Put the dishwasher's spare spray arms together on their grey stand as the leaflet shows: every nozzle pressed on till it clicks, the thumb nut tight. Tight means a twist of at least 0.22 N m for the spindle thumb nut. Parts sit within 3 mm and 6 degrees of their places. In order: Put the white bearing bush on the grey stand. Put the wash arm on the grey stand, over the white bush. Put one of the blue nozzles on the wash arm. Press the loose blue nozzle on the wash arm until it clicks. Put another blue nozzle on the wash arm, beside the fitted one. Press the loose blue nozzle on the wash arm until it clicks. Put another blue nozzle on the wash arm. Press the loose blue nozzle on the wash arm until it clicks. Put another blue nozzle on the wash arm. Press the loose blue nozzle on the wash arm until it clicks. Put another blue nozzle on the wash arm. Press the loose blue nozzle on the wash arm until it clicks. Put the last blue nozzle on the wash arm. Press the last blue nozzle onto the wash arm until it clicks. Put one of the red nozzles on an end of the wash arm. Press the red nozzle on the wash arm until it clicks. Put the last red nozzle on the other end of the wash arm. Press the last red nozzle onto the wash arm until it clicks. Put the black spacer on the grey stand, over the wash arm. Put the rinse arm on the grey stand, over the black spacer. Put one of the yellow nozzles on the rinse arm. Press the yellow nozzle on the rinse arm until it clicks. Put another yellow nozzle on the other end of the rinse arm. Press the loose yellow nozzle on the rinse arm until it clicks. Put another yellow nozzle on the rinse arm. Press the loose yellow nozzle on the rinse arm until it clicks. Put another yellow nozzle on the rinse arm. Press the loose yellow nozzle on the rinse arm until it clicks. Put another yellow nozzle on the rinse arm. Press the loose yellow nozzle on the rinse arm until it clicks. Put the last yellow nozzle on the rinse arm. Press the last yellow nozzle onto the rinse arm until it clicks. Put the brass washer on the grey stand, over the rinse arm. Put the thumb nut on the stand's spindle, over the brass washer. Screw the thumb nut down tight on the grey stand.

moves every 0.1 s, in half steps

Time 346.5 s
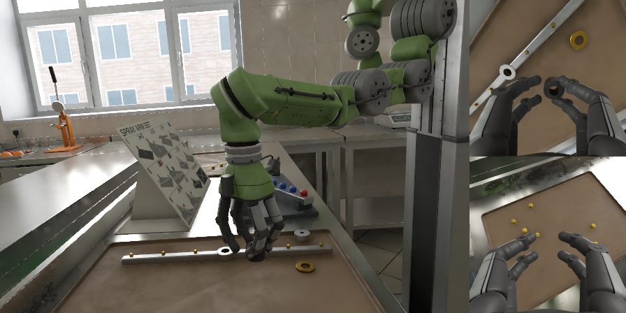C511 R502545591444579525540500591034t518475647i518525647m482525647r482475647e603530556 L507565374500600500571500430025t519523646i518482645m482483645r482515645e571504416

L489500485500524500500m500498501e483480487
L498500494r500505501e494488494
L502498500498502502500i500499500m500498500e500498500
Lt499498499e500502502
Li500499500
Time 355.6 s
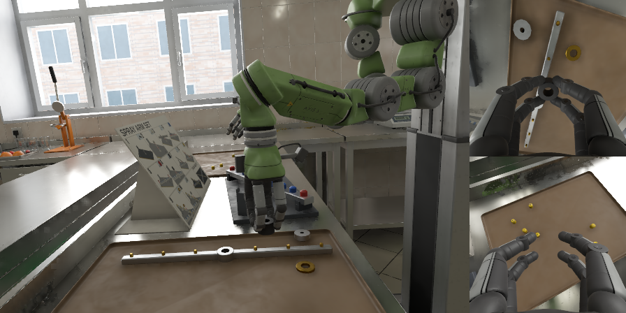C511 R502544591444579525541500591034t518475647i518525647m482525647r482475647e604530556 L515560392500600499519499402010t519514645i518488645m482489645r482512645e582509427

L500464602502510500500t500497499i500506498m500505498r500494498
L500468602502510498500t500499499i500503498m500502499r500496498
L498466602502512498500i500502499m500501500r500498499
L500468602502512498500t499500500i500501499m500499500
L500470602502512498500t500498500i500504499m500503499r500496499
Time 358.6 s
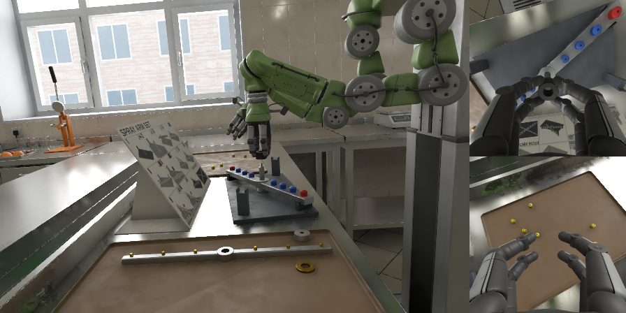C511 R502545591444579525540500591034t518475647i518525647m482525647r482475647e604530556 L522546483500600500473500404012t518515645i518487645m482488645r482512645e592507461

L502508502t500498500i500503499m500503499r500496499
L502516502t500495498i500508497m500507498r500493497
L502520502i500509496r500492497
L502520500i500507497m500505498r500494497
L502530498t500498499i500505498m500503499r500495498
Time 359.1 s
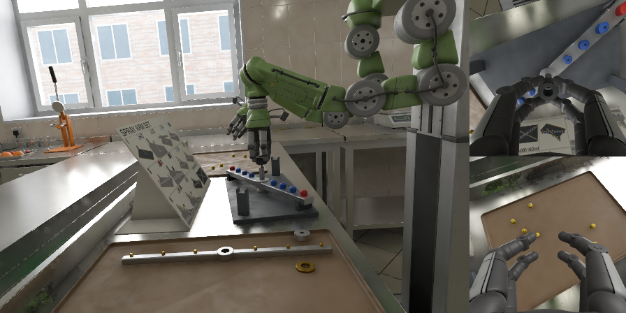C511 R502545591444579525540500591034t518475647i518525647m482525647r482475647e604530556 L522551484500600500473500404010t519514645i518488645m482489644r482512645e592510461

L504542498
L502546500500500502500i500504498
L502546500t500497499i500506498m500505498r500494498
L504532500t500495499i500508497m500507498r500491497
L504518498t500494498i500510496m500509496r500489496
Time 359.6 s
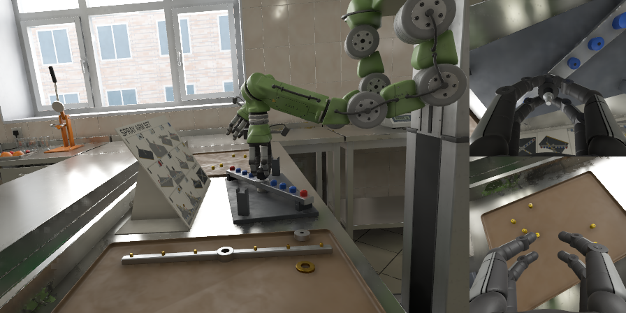C511 R502545591444579525540500591034t518475647i518525647m482525647r482475647e604530556 L522562484500600500473500404010t519514645i518488645m482489645r482512645e594518461

L504510500t500495498i500508496m500507497r500491496
L502506500t500498499i500505498m500504498r500495498
Li500504499m500503499
L504500498r500494498
Lt500499500i500503499m500502499r500495498
Lt500498500i500504499m500504499r500494498
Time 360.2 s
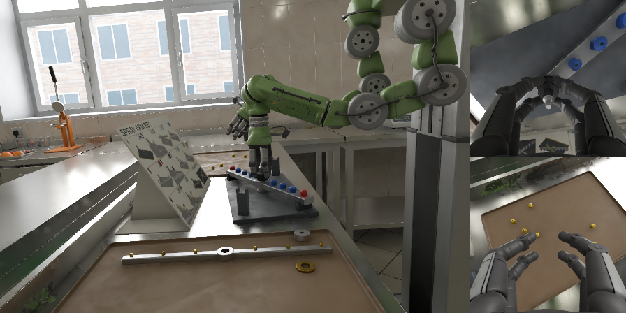C511 R502545591444579525540500591034t518475647i518525647m482525647r482475647e604530556 L522563484500600500473500404011t519515645i518488645m482489645r482512645e594519461

Lt500511500i500490500m500490500r500510500
Lt500518499i500492498m500492498r500508498
Li500492498m500492498r500508498
Lt500510500i500490499m500490499r500509499
Lt500502501i500487502m500486502r500514502
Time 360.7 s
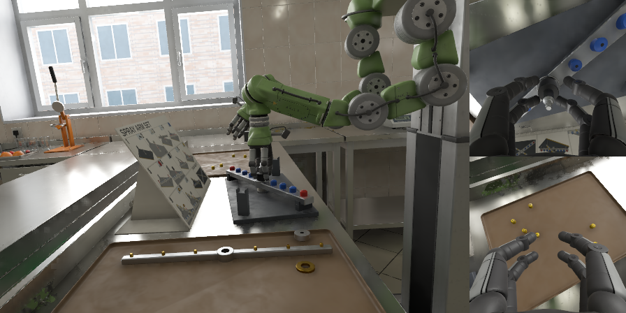C511 R502545591444579525540500591034t518475647i518525647m482525647r482475647e604530556 L523563484500600500473500404039t519532645i518477644m482478643r482522643e594519461

Lt500499502m500489503r500511503
Lm500493503
Li500498502
Li500500501
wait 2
L502472500t500498500i500503500m500502500r500498500
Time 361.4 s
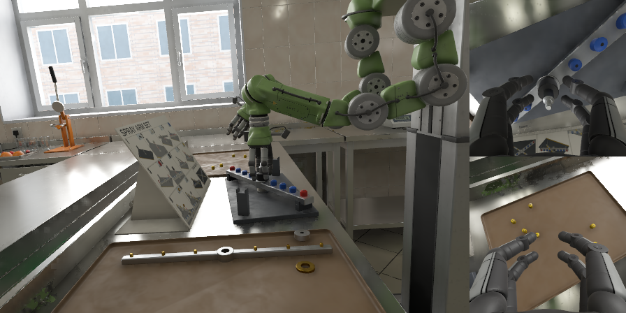C511 R502545591444579525540500591034t518475647i518525647m482525647r482475647e604530556 L523563484500600500473500404046t519531646i518469647m482469646r482531646e594519461

L500444496t500493499i500510498m500510498r500490499
L497428480t500498500i500504500m500503500r500497500
L492426458500498500500t500501500i500499500m500499500r500501500
L482444433500494498500i500495501m500496501r500504501
L473466411500492498500
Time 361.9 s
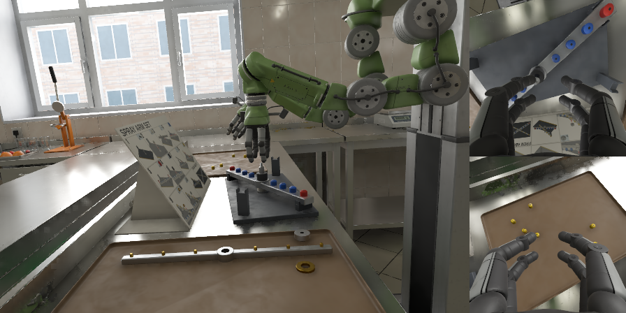C511 R502545591444579524540500591034t518475647i518525647m482525647r482475647e604530556 L520547475500600500476500403041t519529646i518472646m482471646r482529646e592508459

L470486402500492500500
L470496400500492500500
L470504400498492500500
Re498502500 L470506400498492502500e474492467
L472512401498492502500
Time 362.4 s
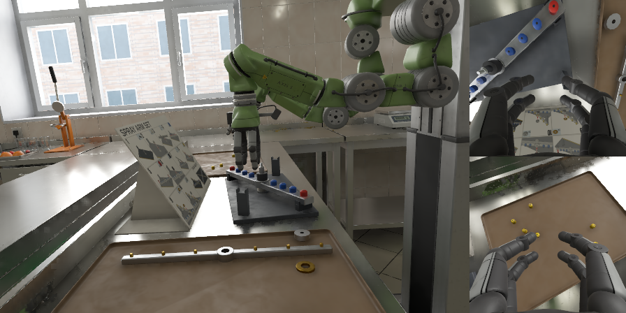C511 R502545591444579525540500591034t518475647i518525647m482525647r482475647e603530556 L511546448500600501483501401043t519529646i518470647m482471646r482530647e585505450

L472516401498492500500
L472518399498492500500
L472520401498492502500
L472526403498492502500
L472528405498494502500
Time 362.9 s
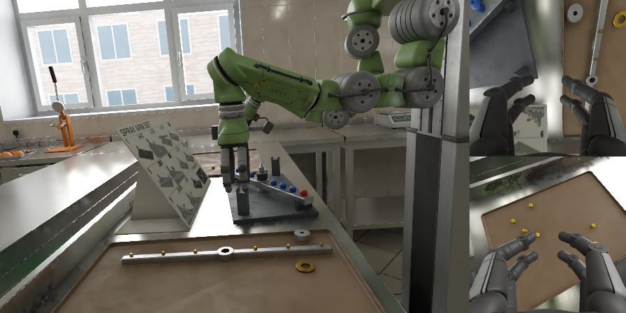C511 R502545591444579525540500591034t518475647i518525647m482525647r482475647e603530556 L503552421501600501490501400043t519529646i518470647m482471646r482530647e576505439

L472530405498494502500
L475534407498494502500
L477536413498494502500
L481538421498494504500
L489538441
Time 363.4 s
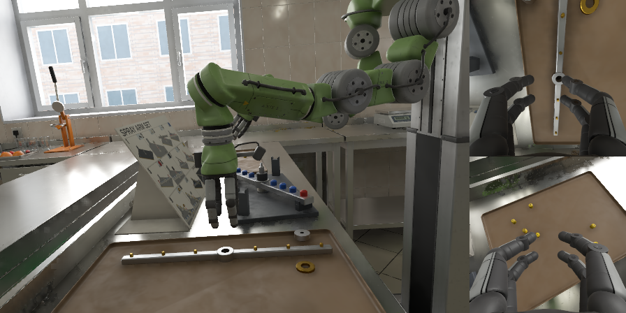C511 R502545591444579525540500591034t518475647i518525647m482525647r482475647e604530556 L496562396501600501496501400043t519529646i518470647m482471646r482530647e566504426

L494536462498498502500
L497520484
L500506498
hold
L502498504500500502500
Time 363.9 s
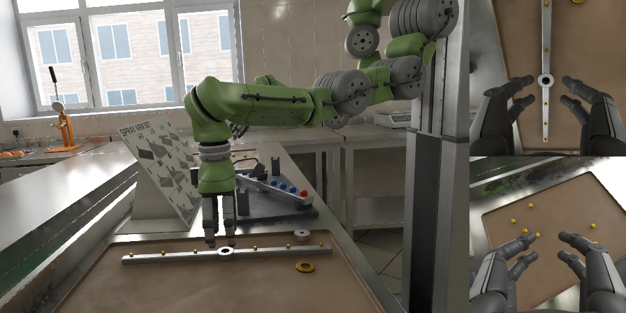C511 R502545591444579525540500591034t518475647i518525647m482525647r482475647e604530556 L495567391501600500497500400043t519529646i518470647m482471646r482530647e565504423

hold
L502502502t500498500i500503500m500502500r500497500
L504520504t500496500i500505500m500505500r500495500
L504536508r500495500
L504540506t500496500i500505500m500505500r500495500
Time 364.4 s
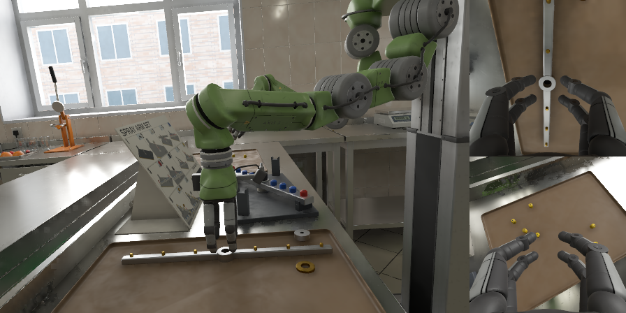C511 R502545591444579525540500591034t518475647i518525647m482525647r482475647e604530556 L495571391500600500497501400036t519526646i518474647m482474646r482526647e565507424

L502532504t500496500i500505500m500504500r500495500
L502520502t500496500i500505500m500504500r500495500
L502510502t500496500i500505500m500504500r500495500
L502504502t500496500i500505500m500504500r500495500
Lt500496500i500505500m500504500r500495500
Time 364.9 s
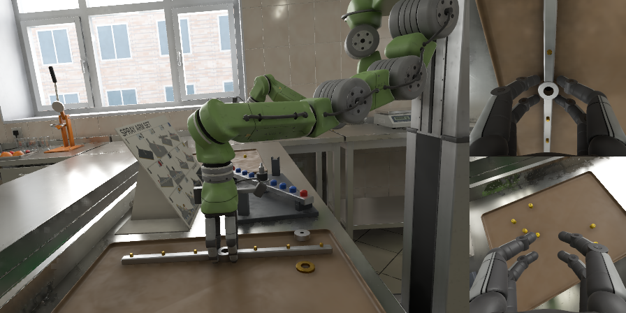C511 R502545591444579525540500591034t518475647i518525647m482525647r482475647e604530556 L495577392500600500497500400024t519520646i518481647m482480646r482519647e565509424

Lt500496500i500505500m500504500r500495500
Lt500496500i500505500m500504500r500495500
Lt500501500i500505500m500504500r500498500
Li500500499m500504500r500500499
Li500500499m500504500
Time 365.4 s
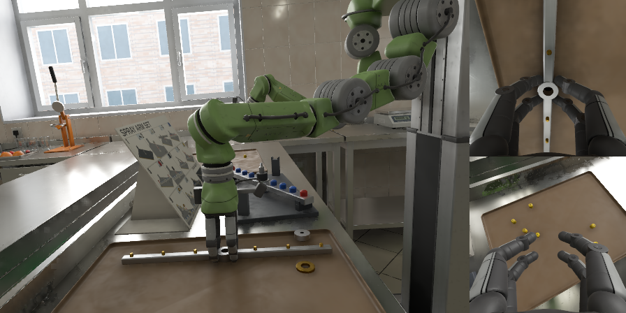C511 R502545591444579525540500591034t518475647i518525647m482525647r482475647e604530556 L495577392500600500497500400018t519518646i518485647m482485646r482516647e565509424

Lm500504500
Li500501500m500501500r500499500
Lt500489496i500516494m500514493r500484494
Lt500479491i500530485m500528484r500470485
Lt500474487i500537477m500537476r500462477
Lm500535477
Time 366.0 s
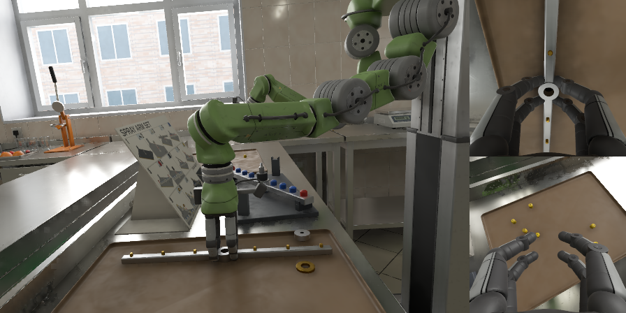C511 R502545591444579525540500591034t518475647i518525647m482525647r482475647e604530556 L495577392500600500497500400010t519515645i518489645m482489645r482515646e565509424

Lt500480490i500531482m500532481r500466481
L504494502t499485493i500523488m500525487r500473486
hold
hold
hold
L502468502
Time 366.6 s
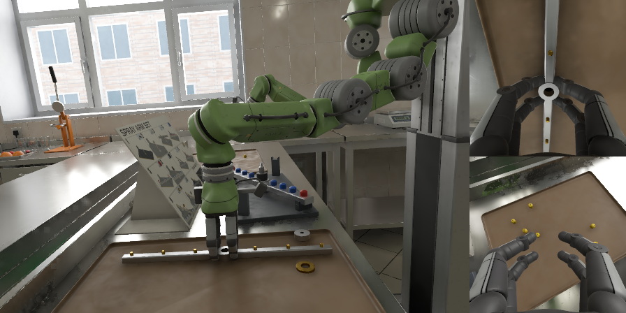C511 R502545591444579525540500591034t518475647i518525647m482525647r482475647e604530556 L495577392500600500497500400010t518515645i518489645m482489645r482515646e565509424

L504440506500498500500
L509424523500490500500t500483492i500525486m500527485r500471485
L517420545500480500500t500481490i500529483m500530482r500468482
L524430567500472500500t500478489i500532480m500533479r500465479
L527446583500466498500t500477488i500533479m500535478r500463478
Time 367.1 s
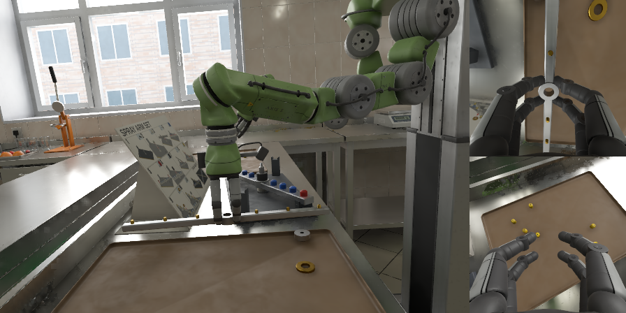C511 R502545591444579525540500591034t518475647i518525647m482525647r482475647e604530556 L497561398499600500507500400010t519515645i518489645m482489645r482514646e570507429

L529458590500462498500
L527464593500462498500
L527470593502462498500
L529474592502464498500
L529476592502464498500
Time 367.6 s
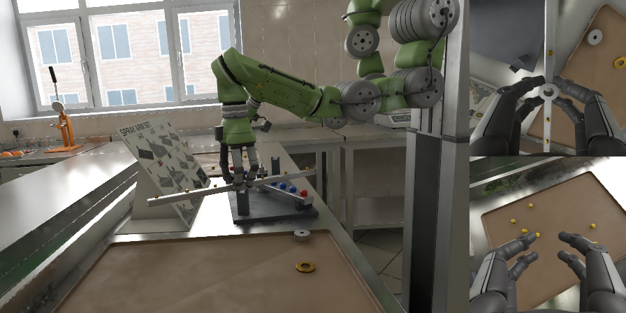C511 R502545591444579525540500591034t518475647i518525647m482525647r482475647e603530556 L505550425499600499543500410010t519514645i518489645m482489645r482514646e578510441

L530478594502462500500
L530480596502462500500
L532482598502464498500
L532486598502464498500
L530488600502462498500
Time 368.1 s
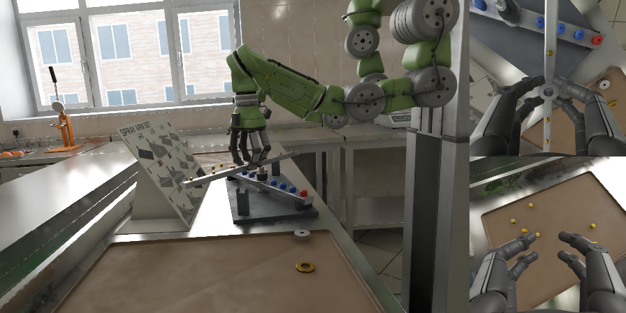C511 R502545591444579525540500591034t518475647i518525647m482525647r482475647e603530556 L513546451499600500571500430010t519514645i518489645m482489645r482514646e586511451

L532490600502462498500
L532492600500464500500
L530496596500466500500
Re498502500 L527500591502468500500e514492527
L522508571502474500500e507500522
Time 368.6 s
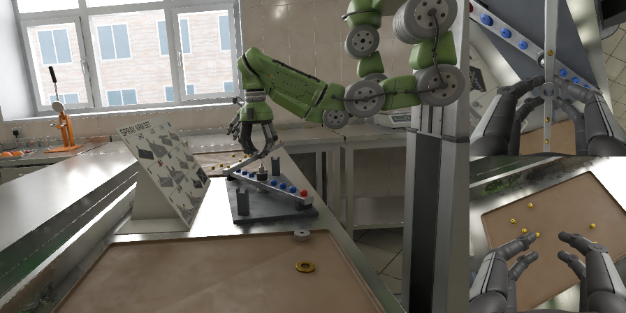C511 R502545591444579525540500591034t518475647i518525647m482525647r482475647e603530556 L521545477500600499590500457009t519514645i518489645m482489645r482514646e591510460

L515514549502482500500e505508514
L509510525
hold
L502498498
hold
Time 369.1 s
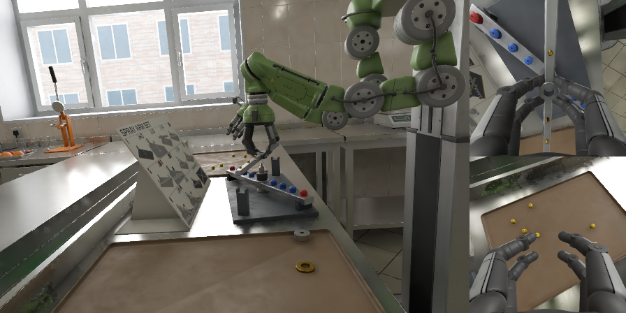C511 R502545591444579525540500591034t518475647i518525647m482525647r482475647e603531557 L522547484500600500594500465009t519514645i518489645m482489645r482514646e592511462

L502500498
L502508498500498500500
L500516498
L500518498e498510498
L502520498e502506498
